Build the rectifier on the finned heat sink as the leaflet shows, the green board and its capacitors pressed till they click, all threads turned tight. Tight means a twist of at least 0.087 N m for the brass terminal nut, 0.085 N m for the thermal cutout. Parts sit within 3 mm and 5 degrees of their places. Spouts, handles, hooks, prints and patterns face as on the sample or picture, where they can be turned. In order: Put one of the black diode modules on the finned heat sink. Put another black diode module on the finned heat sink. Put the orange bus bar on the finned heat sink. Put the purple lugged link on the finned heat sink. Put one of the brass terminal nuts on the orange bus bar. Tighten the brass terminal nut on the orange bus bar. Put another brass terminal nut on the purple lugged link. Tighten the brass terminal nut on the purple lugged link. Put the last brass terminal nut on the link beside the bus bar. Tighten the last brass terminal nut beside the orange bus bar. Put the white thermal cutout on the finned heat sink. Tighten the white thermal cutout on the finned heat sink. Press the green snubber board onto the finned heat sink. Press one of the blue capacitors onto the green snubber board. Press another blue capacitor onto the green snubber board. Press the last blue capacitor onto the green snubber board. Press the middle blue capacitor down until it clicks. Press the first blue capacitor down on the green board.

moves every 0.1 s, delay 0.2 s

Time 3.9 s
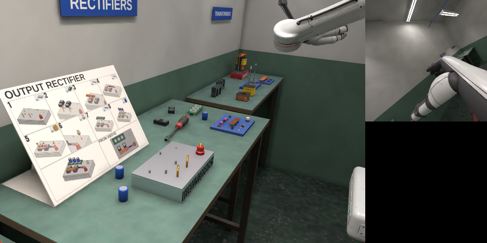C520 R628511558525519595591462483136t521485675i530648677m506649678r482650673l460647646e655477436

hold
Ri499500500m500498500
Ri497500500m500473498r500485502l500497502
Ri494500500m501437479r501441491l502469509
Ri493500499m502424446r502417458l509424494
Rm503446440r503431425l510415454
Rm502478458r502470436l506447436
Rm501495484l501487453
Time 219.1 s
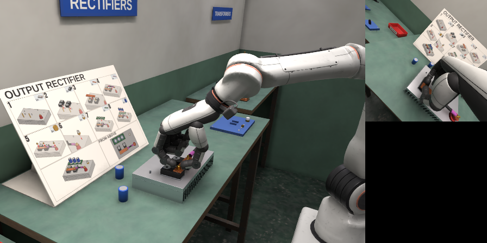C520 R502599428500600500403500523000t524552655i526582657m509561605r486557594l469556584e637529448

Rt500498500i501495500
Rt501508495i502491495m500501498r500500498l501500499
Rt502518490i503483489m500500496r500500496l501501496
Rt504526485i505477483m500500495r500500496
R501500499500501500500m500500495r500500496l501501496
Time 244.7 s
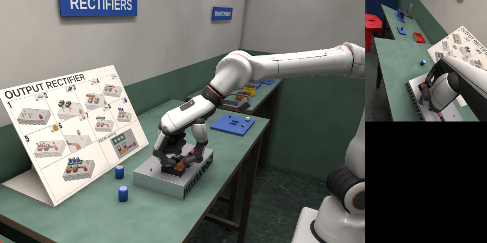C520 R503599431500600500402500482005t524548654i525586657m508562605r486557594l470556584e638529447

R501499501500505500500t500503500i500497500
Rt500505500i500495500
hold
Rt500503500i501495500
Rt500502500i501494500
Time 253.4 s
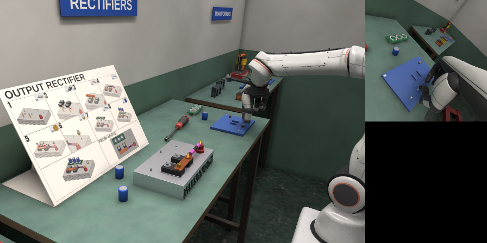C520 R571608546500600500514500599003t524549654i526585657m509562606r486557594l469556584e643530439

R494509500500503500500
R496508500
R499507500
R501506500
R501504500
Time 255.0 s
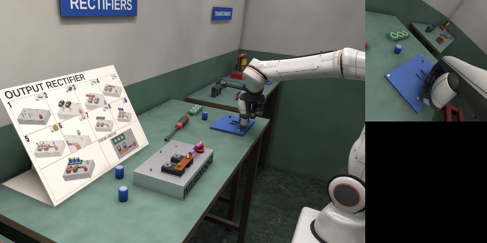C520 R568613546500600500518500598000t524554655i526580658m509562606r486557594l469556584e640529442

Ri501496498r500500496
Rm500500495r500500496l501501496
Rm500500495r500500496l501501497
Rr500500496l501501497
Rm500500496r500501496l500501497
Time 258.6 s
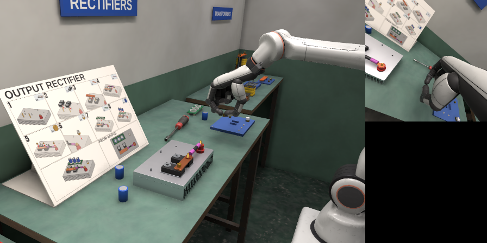C520 R539587501501600502411500547000t525553654i527579656m509564589r486560579l469559572e657533432

R476501462498473501500
R475503460498474500500
R475504460498476500500
R478506464498480501500
R483506472498486501500
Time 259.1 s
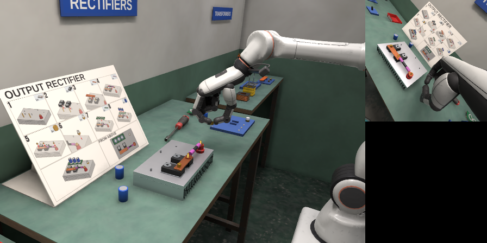C520 R527588480501600502400501498000t525553654i527579656m509564589r486560579l469559572e652531438

R488506480498491501500
R492507486498494501500
R496508492499496501500
R498509496499498500500
R500507499
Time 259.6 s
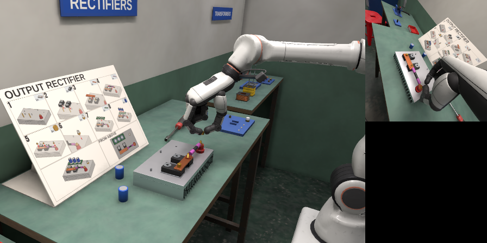C520 R520591468500600501403500477000t525553654i527579656m509564589r486560579l469559572e647530442

R500504500
R501501501
hold
hold
hold
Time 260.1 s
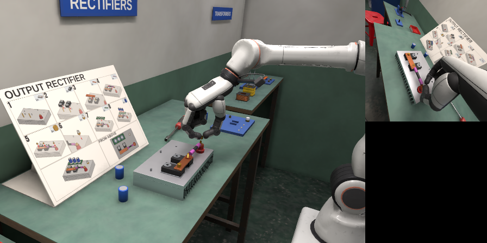C520 R519594467501600500403500476000t525553654i527579656m509564589r486560579l469559572e647530442

R500500500
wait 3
R501501501
R501502501
R500503500
R500503500
hold
R501501500
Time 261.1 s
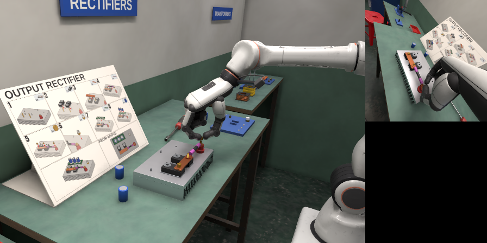C520 R519595467500600500403500476000t525553654i527579656m509564589r486560579l469559572e647530442

R501502500
hold
hold
hold
hold
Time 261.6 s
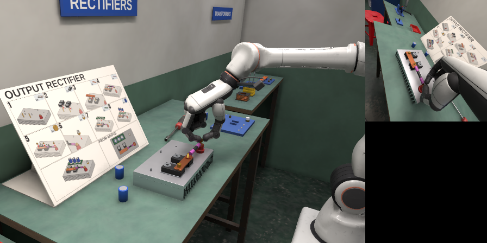C520 R519596467500600500403500476000t525553654i527579656m509564589r486560579l469559572e647530442

R500501501t502507497i501494498r499501500
R500502501
R501503500t502508497i501494497
R501502500i501493497
R501502500500503500500
R501502500500507500500
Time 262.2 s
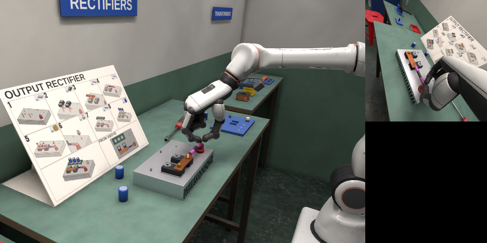C520 R519597467500600500403500476000t526554654i527579657m509564589r485560580l469559572e646530442

R501502500500512500500
R501502500500516500500
R500502500501518500500
R500502500501520500500
R501502500500521500500
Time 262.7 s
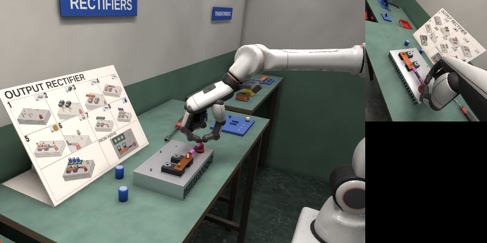C520 R519597467500600499400500496000t526554655i527579657m509564589r485560580l469559572e650530442

R501502500500521500500
R500502500501521500500
R500501500501521500500
R500501500501522500500
R500501500500525499500
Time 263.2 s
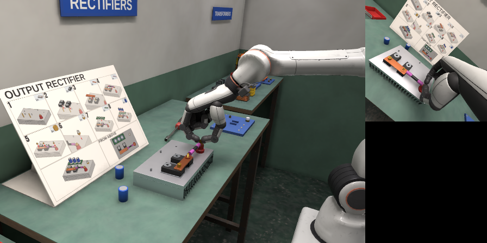C520 R519597467500600499406500534000t526554654i527579658m509564589r485560580l469559572e654531443

R500501500500528499500
R500501500500531500500
R500501500501532500500
R500501500500532499500
R500501500500525499500
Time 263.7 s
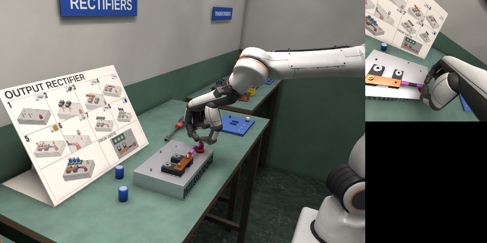C520 R519597467499600499435500576000t526554654i527579658m509564589r485560580l469559572e650530447

R500501500500519499500
R500501500500510499500
hold
hold
Rt501505498i501494497
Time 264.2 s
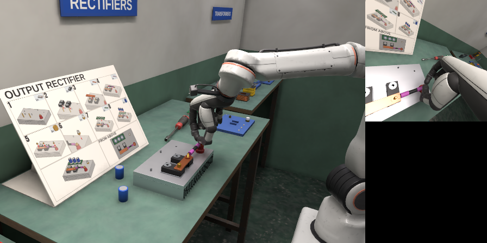C520 R519597467499600500465500594000t525554654i527579658m509564589r485560580l469559572e639529448

Rt500502499i500498499
Rt500499500i500501500
Rt500498500i500502500
Rt500497500i500502500
Rt500496501i500503500
Rt500495501i499504500
Rt500495501
Ri500501500
Rt500496501
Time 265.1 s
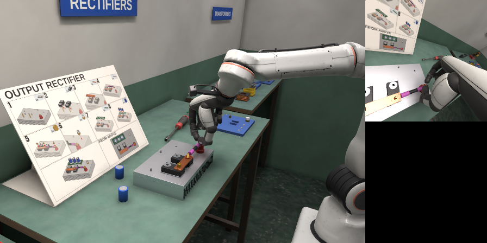C520 R519598467500600500465500594002t525551654i526584658m509564589r485560580l469559572e638529447

Rr501500500l499500500
R502500501500497500500
R503501502500492500500
R503501502500483500500t500499501
R501501502500474500500r499500500l501500500
R501500502500469500500t500499502
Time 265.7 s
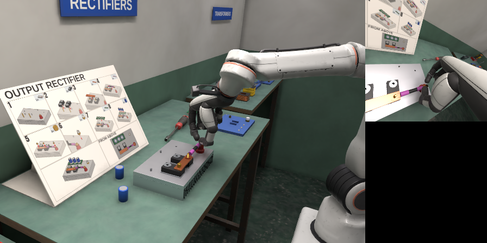C520 R519598467500600499460501591005t526548654i526584658m509564589r486560580l467559572e640529448

R502500501500468501500
R502500501500470501500
R501500501500473501500t499500501i500501500m500499503r500499502l501500502
R500499502500476502500t499502499i499500499m500499508l502498504
R500498502500479502500m500499508r500498509l502497508
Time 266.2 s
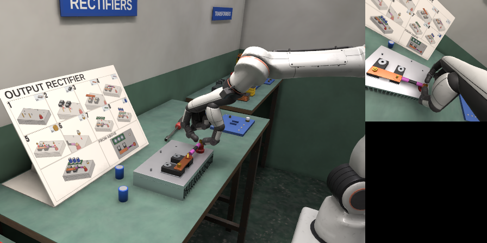C520 R519598467502600500418502558005t526548655i526584658m509564589r486560580l468559572e652531446

R500499501500480501500m499500509r500498506l501499504
R500499501500481501500m499499507l500500502
R500499501499481501500m500498505r500500503l500500502
R500499501499481500500t500499500i500501500m500500503r500501505
R500500501499480500500m500500503r500500503l501500502
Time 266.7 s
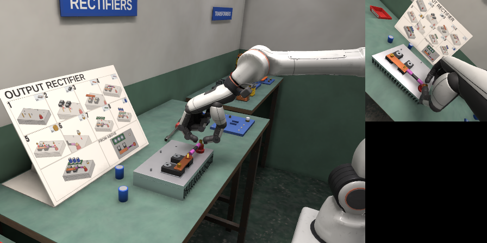C520 R519598468501600501402500520003t525549655i525585657m509562601r486558587l469557579e653531443

R500500501499481500500m500501502r500500503l501500502
R500499501500482500500r500499502l501500502
R500499500500484500500l500500502
R501499500499487500500l500499502
R501501501499491500500
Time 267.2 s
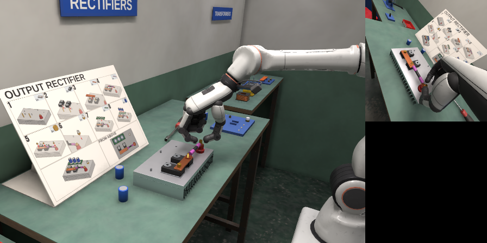C520 R519598468501600501401501484004t525548655i525586657m509562605r486558593l470556583e648530442

hold
R500499500500499500500
Rl501500500
hold
R501500501
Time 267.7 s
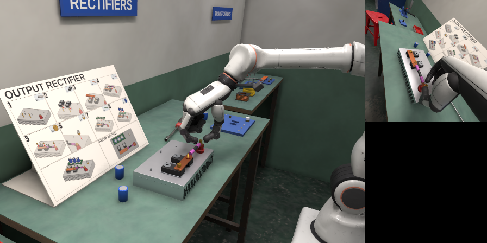C520 R519598468500600500404500470004t525548655i525586657m509562605r486557593l469555584e645530443

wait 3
R501499500500499500500t499505500i500495500
R502498500500498500500
R502498500500500500500t500504500i501494500
R501499500499502500500t500503500i500500499
R501500500499504500500t500503500
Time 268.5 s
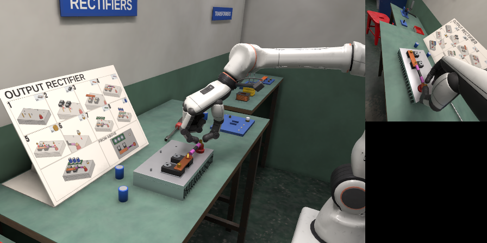C520 R519597468500600500405500469000t524552655i525583657m509562605r486557593l470555584e644530443

R501500500500507500500t500498500
R501499500501511500500t501500499i501496499
R500500500500515500500t501501498i501494498m500500497r500500497l500501497
R500500500500518500500t501503498m500499495r500500496l501500496
R501500500500519500500t500503499i500496499r500500496l501501496
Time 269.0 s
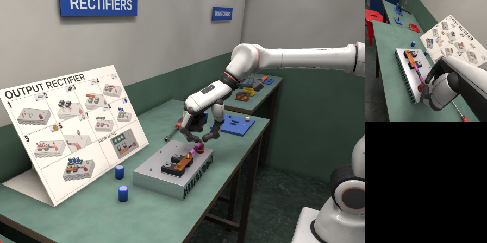C520 R519597468501600500402501480000t524553654i526582656m509562605r486557593l470555584e647530442

R501499500501518501500t501504499m500500495r500500496l501501496
R501499500501518501500t501505498i501495498m500500495r500500496
R501500500500519500500t501506498i501494498r500501496l500501497
R501500500500519500500t501507497i501493497m500500496r500501496l500501497
R501500500501519500500m500500496r500501496l500501497
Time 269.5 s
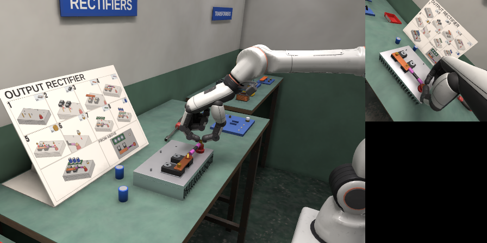C520 R519597468500600500401500514000t524553654i526579656m509562598r486557587l470557578e653531442

R501500500501520500500m500500496r500501496l500501497
R501500500500522500500m500501497l500501497
R501500500500524500500m500501497r499502498l500501498
R501500500500527500500
R501500500500529500500m500502498r499502499
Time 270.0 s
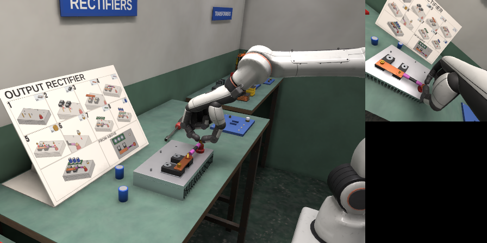C520 R519597468500600500413500550000t524554654i526579656m509562592r486558581l469559573e654531445

R501500500500530500500
R500500500500529499500
R500500500500524499500
R500501500499517499500
R500501500499509499500
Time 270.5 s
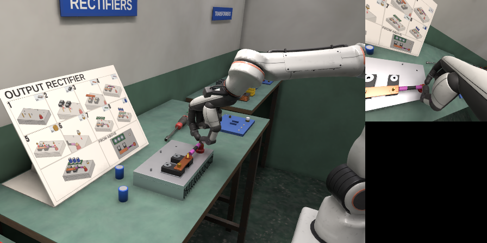C520 R519597468499600500451500587000t524553655i526579656m509564589r485560580l469559572e644530448

hold
hold
Rt502505497i501495497r500501499
Rt500502499i500498499r500500499
Rt500499500i500501500r500499500
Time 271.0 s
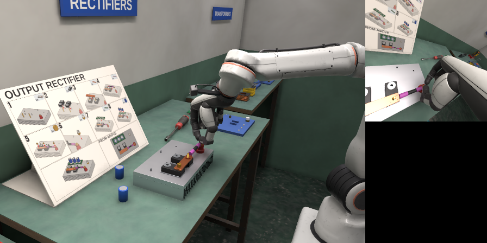C520 R519597468500600500466500594000t524553654i526579656m509564589r486561580l469559572e639529448

Rt500498500r500499500
Rt500497500i500502500
Rt500496500i499503500r500501500
Rt500496501i499503500
hold
Rt500497501i500501500
R502500500500497500500
R502501500500492500500
R502501500500482500500
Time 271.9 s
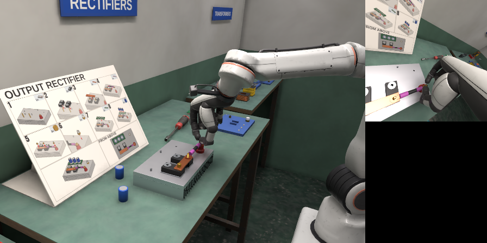C520 R519598468500600500465500594003t524550654i525583656m509564589r486560580l469559572e639529448

R501501501500473500500t500498502
R502501501500469500500t499497502l499500500
R502501501500468501500
R501500501500470501500t499499501m500499503r500499502l500499502
R501498501500473501500t500502500m500499505l501498503
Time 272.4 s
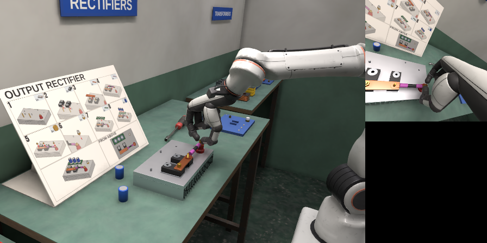C520 R520598467502600500434501575004t524549654i526583656m509564589r486560580l468559572e648530447

R500498501500476502500m500499504r500499502l502499503
R501498502500478502500m500499503r500499503l501500502
R501499502500480501500m500499505l501498503
R500499501499481501500t501500499i500501500m500499507r500499503l501498504
R500499501499481501500m500500507r500499503l501498504
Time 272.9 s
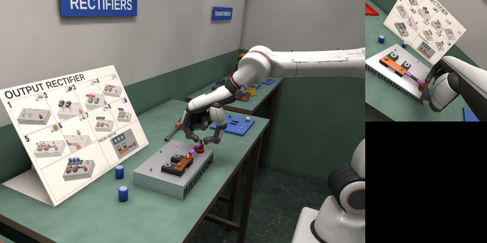C520 R520598468501600501406501534003t524549655i526583656m509563593r486559583l469558576e654531444

R500499501499481500500t501499499i500502500m500499505l501499504
R500499501500481500500t500499500m499500503r500500503
R500500501500481500500m499500503r500500503l501500503
R501499501499482500500m500501503r500500503
R501500500499484500500r500500503l500500502
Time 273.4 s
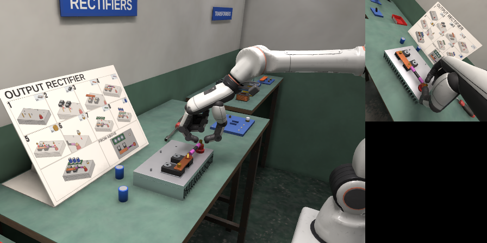C520 R519598468501600501400501498003t525548654i526585656m509561603r486558588l470555581e651531442

R500500501499487500500m500500501r500500503l500500502
R500500501499491500500
R501500500500495500500r500499502
Ri499499500
hold
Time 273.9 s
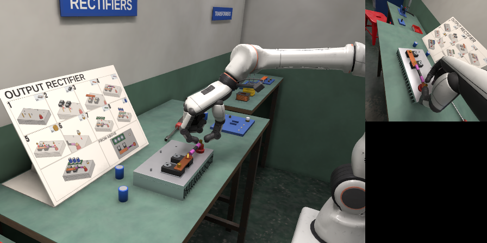C520 R519598468500600500404500471004t524548654i526586656m509562605r486558593l470555585e645530443

hold
hold
R500499500t500505500i501495500
R499499500500499500500
R499500500i501494500
R500500500500501500500t500503500i501494499
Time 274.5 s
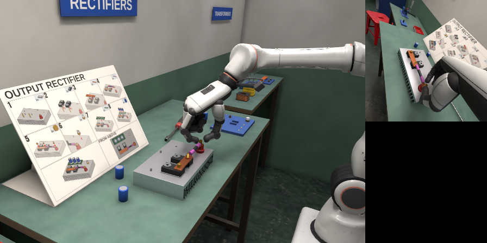C520 R519597468500600500405500470001t524550654i525585657m509562605r486557594l470555585e645530443

R501500499500505500500t500498500i501494499
R501501499500507500500i501494499
R501501500500511500500i500494500
R502501500500515500500t500501500i500498500
R502501500500517500500t500503499i500499499m500500499r499500499l500501499
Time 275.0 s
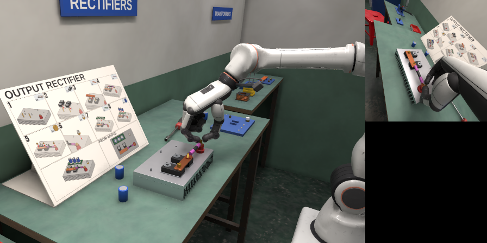C520 R519597468500600500403500477000t524551655i527578657m509562605r486557594l470555585e646530443

R502501500500518500500t501505498i501496497m500500496r500500496l501501497
R502501500500519500500t501505498m500500495r500500496l501501496
R502500500501519501500t501506498i501494497m500500495r500500496l501501496
R502500500501519501500m500500495r500500496l501501496
R502500501501519500500t501506497i501493496m500500496r500500496
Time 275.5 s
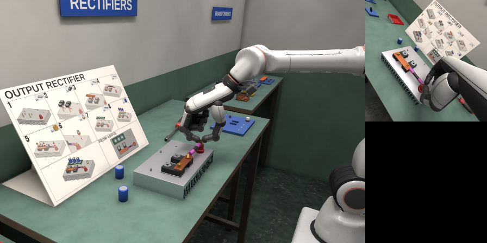C520 R519598468501600499401501510000t524552654i527578657m509562601r486557590l470556581e651531442

R501500501500520500500t501507497i501492496m500500496r500501496l500501497
R502500500500521500500m500500496r500501496l500501497
R502501500500522500500
R502501500501523500500t501506497m500500496r499501496l500501497
R502501500501526500500
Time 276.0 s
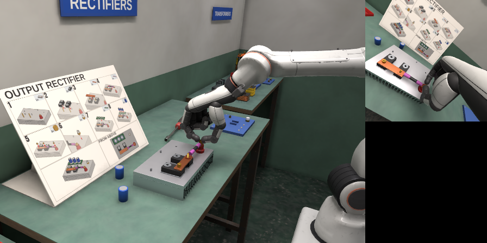C520 R519598468500600499411500546000t524553654i526579657m509562594r486558584l470558576e654531444

R502501500500529499500m500501497r499502498l500501497
R502501500500531499500
R502501500500530499500t501505498i501494497m500501499r500501499l500500499
R502501499500524500500t500502499i500498499m500500501r500499500l500500501
R501501499500516499500t500499500i500501500m500499501
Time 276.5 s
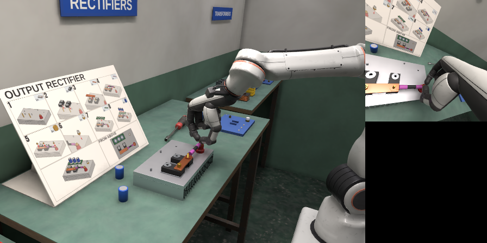C520 R519598468500600500446500584000t524553654i526579657m509563590r486559580l469559572e647530448

R501501499500503499500t501498500i500502500
R501501500500490499500t501497500i500502500
R501500500500478499500t501496500i499503500
R501500500500471500500t501496500i500503500
R501499501500469500500i499503500
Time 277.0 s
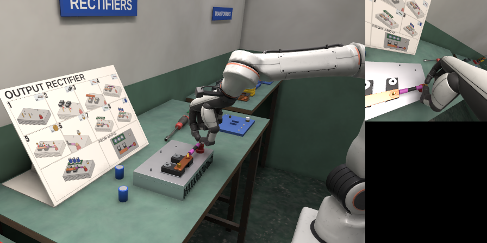C520 R520598468500600500453500588000t524551654i526581657m509562591r486558581l469559573e642529448

R500498501500469501500t500500501i500501500
R500498501499471501500t500501500i500501500m500499504r500499503l501499502
R501499501499474501500t500501500m500500509r500499505l501497507
R500498501500477501500m500500509l501499505
R500498501500478501500m500501509r500500508l500500505
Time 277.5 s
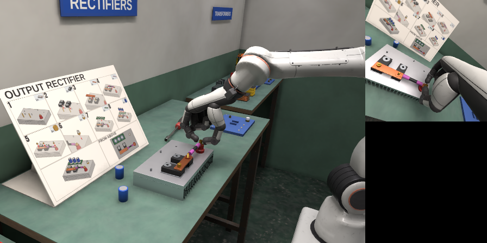C520 R519598468502600500414501550002t525549654i525584657m509561593r486558583l469558575e652531446

R500499501499480501500m500500506l500500504
R500500501499481501500r500500506l500500502
R500499500499480501500m499500502r500500503l501500502
R500499500499480501500t500499500i500501500l501499501
R500499501500480500500r500500501
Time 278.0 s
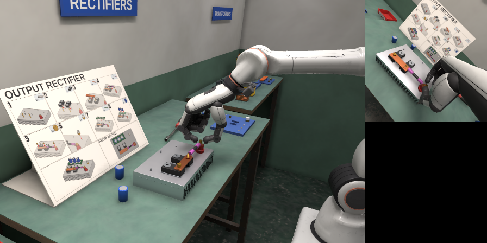C520 R519598468501600500401501513002t525549654i526584657m509561604r486557592l469557582e653531443

R500499501500480500500l500499501
R500500500499481500500l500499502
R500499500499483500500
R501500501499486500500l501500501
R501500501499490500500
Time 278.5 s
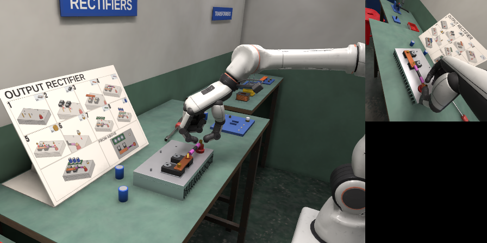C520 R519598468500600501403500477004t524548654i526585657m508561605r486557594l469555584e647530442

hold
hold
R501499500500500500500i499499499
hold
hold
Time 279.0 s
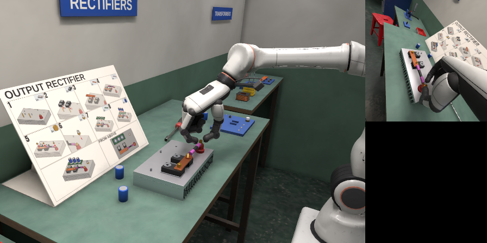C520 R519598468500600500406500465004t524548654i526586657m508561605r486557594l470556585e643529443

hold
R501499500500499500500t500505500
R502498500i500500501
Ri501500500
R501499501500501500500t500503501
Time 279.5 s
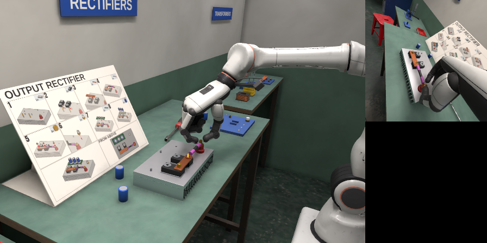C520 R519597468500600500407500464002t524551654i525586657m508561605r486557594l470556585e643529443

R501500500500505500500t500502500
R501500500500508500500t500498500i499499499
R501499500500512500500t500500499i499497499m500500499r500500499l500500499
R501499500500515500500t500503498i500494498m501500496r500500496l500500496
R501499500500518501500t501506497i501493497m501500495l501500496
